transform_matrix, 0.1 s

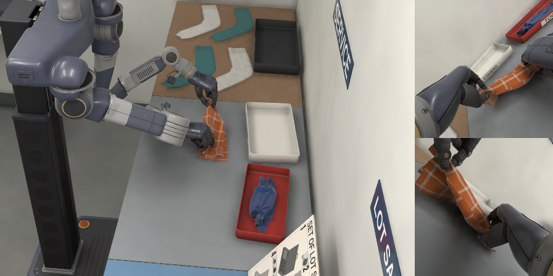R 453 100 824, 48 1 -88, 88 4 48, 6, tips 16 31 124, 16 62 125, 6 44 74, -10 40 66, -21 39 59. L 450 245 903, 24 -1 -97, -95 21 -23, 0, tips 16 -40 123, 16 -56 124, 7 -45 63, -10 -43 56, -22 -42 51. Base. Camera 508 -1518 2175, -3 78 -63, 100 7 4
right matrix: -0.033 0.877 0.479 0.453 0.999 0.035 0.005 0.100 -0.012 0.479 -0.878 0.824; gripper: 0.006; thumb: 0.016 0.031 0.124; index: 0.016 0.062 0.125; middle: 0.006 0.044 0.074; ring: -0.010 0.040 0.066; little: -0.021 0.039 0.059
left matrix: -0.206 -0.950 0.236 0.450 -0.978 0.209 -0.012 0.245 -0.038 -0.233 -0.972 0.903; gripper: 0.000; thumb: 0.016 -0.040 0.123; index: 0.016 -0.056 0.124; middle: 0.007 -0.045 0.063; ring: -0.010 -0.043 0.056; little: -0.022 -0.042 0.051
base: 0.000 0.000 0.000

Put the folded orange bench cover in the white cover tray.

right matrix: -0.033 0.877 0.479 0.452 0.999 0.035 0.005 0.099 -0.013 0.478 -0.878 0.824; gripper: 0.003; thumb: 0.015 0.034 0.124; index: 0.016 0.058 0.125; middle: 0.006 0.043 0.075; ring: -0.010 0.040 0.067; little: -0.020 0.039 0.060
left matrix: -0.206 -0.950 0.235 0.450 -0.978 0.209 -0.012 0.245 -0.038 -0.232 -0.972 0.903; thumb: 0.016 -0.053 0.118; index: 0.018 -0.043 0.119; middle: 0.007 -0.044 0.063; ring: -0.011 -0.043 0.056
